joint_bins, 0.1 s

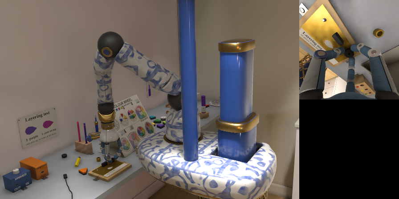R joints -52 44 -41 130 64 30 22, 389 92 36, -1 0 -100, 45 -89 0, 26, tips 0 -21 145, 21 0 145, -13 17 145. Torso joints 468. Base. Camera -543 996 644, 59 -77 -26, -80 -59 -6

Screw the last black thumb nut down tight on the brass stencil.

125 125 124 129 123 130 131 50 128 126 128 130 131 128 126 128 128 128 128 128 128
